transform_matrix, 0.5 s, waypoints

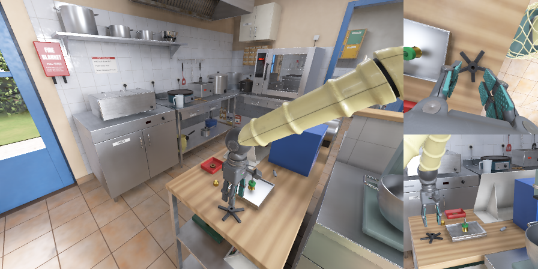R 608 -11 89, 2 -1 -100, -83 56 -2, 50. Base. Camera 141 18 551, 89 18 -42, 19 -98 0
matrix: -0.555 -0.832 0.016 0.608 -0.832 0.555 -0.006 -0.011 -0.003 -0.016 -1.000 0.089; gripper: 0.050
base: 0.000 0.000 0.000

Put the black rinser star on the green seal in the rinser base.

matrix: -0.472 -0.882 0.004 0.604 -0.882 0.472 -0.009 -0.009 0.006 -0.008 -1.000 0.072
